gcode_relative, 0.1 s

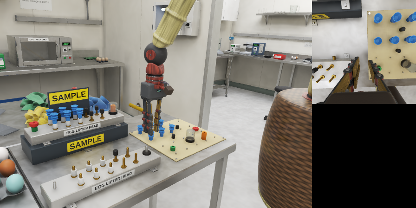R 518 277 950, -1 1 -100, 7 -100 -1, 27. Base. Camera -159 793 1319, 75 -59 -31, -60 -80 5

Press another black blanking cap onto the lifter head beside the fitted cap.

G91 G1 X5.1 Y-22.2 Z-1.8
